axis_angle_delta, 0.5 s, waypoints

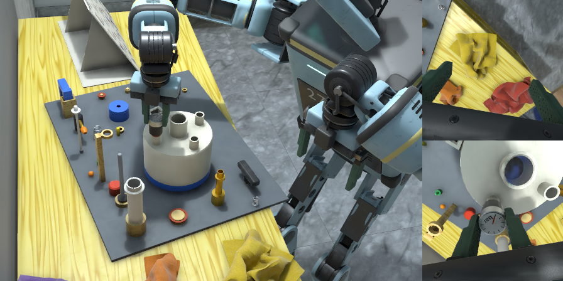R 474 -276 1039, 0 -1 -100, -61 79 -1, 35. L 400 161 1162, 0 0 -100, 0 100 0, 110. Base. Camera 1127 541 1911, -54 -52 -67, -73 68 6

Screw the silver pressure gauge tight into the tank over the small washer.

right position: -0.1 0.1 -1.2; gripper: 0.0
base: 0.0 0.0 0.0
